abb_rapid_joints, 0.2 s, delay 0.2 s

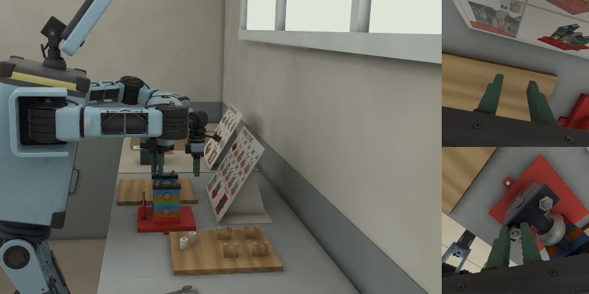R joints 101 8 -92 102 89 -88 46, 361 40 167, 0 -1 -100, 75 -66 1, 16. L joints 105 33 -111 79 -83 71 36, 546 226 100, 1 0 -100, -14 -99 0, 35. Torso joints 501. Base. Camera 70 -1742 648, 27 94 -22, 96 -27 3
T_ROB_R: MoveAbsJ [101.0,7.8,-92.3,102.0,88.6,-88.2,45.6], vmax, fine, tool0;
T_ROB_R: g_MoveTo 16.2;
T_ROB_L: MoveAbsJ [105.3,32.8,-111.3,78.8,-83.2,71.4,36.2], vmax, fine, tool0;
T_ROB_L: g_MoveTo 35.5;
Set_torso [500.7];
Set_base [0.0,0.0,0.0];

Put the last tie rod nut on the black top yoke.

T_ROB_R: MoveAbsJ [100.6,8.2,-92.1,102.2,88.2,-88.5,99.7], vmax, fine, tool0;
T_ROB_R: g_MoveTo 9.2;
T_ROB_L: MoveAbsJ [105.4,32.8,-111.3,78.7,-83.2,71.4,36.2], vmax, fine, tool0;
Set_base [0.0,0.1,0.0];
